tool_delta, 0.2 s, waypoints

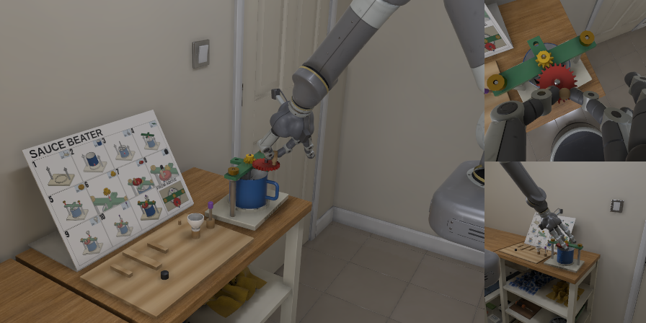R 105 476 1238, -24 84 48, 86 -4 50, 11, tips 0 -19 175, 30 95 176, 0 14 177, -30 102 174. Camera 669, 1 38 93, 100 -3 0

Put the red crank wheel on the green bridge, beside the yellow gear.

R500500500500500500489t500498500i500500500m500500500r500501500
